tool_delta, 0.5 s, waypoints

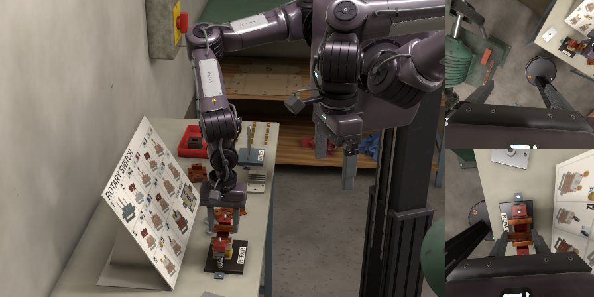R -16 970 1393, 0 100 0, -99 0 13, 49. L 194 622 1080, 0 100 0, -27 0 96, 110. Base. Camera 1068, -1 47 88, 100 2 0

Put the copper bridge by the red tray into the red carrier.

R498501501500500500495 L500501500500500500500 B500501500
